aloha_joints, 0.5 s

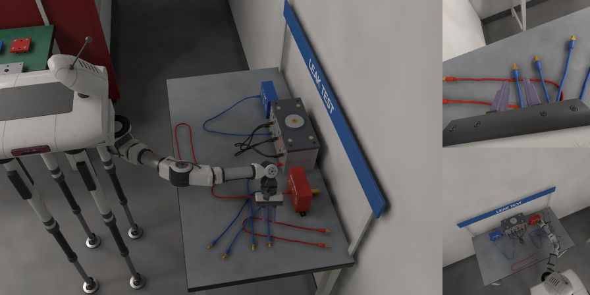R joints 50 99 -106 57 -112 92 105, 831 -403 83, -10 -63 -77, -99 15 1, 29. Torso joints 634. Base. Camera 513 -1250 1621, 9 64 -76, 99 -16 -2
[0.877, 1.721, -1.854, 0.990, -1.963, 1.599, 1.831, 0.26, 0.634, 0.000, 0.000, 0.000]

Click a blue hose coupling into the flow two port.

[0.857, 1.680, -1.873, 0.923, -1.976, 1.578, 1.837, 0.26, 0.634, 0.000, 0.000, 0.000]
